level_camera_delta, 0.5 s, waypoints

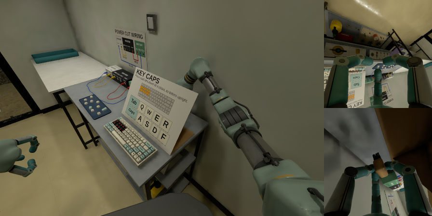R 81 418 656, -36 88 30, -90 -41 13, 14, tips 0 -13 144, 21 12 146, -7 -4 141. L -442 400 259, -11 84 54, -98 1 -21, 25, tips 0 21 133, 18 -10 133, -17 -10 133. Base. Camera 536, 0 60 80, 100 0 0

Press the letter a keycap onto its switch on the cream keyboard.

R500578500500500500486t501509496i470478477m525505485 L500500500500500500501t500500500i500500500m500500500 B500500500
